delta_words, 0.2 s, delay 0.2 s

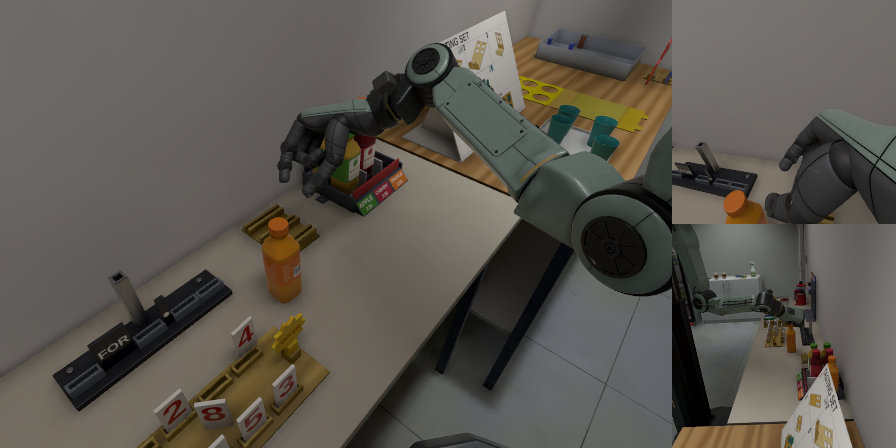R -55 402 543, -45 75 -49, -74 0 67, 20, tips 20 29 148, 20 83 150, 8 52 89, -13 49 80. Base. Camera 606, 1 68 74, 100 -2 0

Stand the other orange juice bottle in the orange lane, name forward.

R left 17 down 2 near 36 tipnear 1 ccw 18 open 1t500500500i500500500m500500500r500500500 B500500500
